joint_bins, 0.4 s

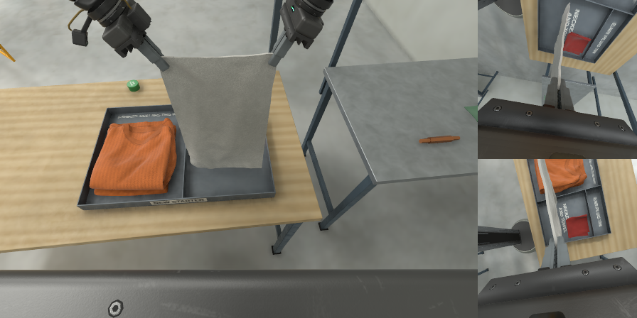R joints 119 18 -123 84 -41 40 -104, 600 -82 485, -3 42 -91, 100 7 0, 3. L joints 106 36 -96 90 -67 27 66, 584 171 486, 3 -49 -87, 100 7 0, 3. Torso joints 939. Base. Head 0 58. Camera 119 0 820, 53 0 -85, 0 -100 0

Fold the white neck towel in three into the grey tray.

126 121 124 111 128 138 121 0 132 120 117 111 132 137 120 0 128 128 128 128 128 128
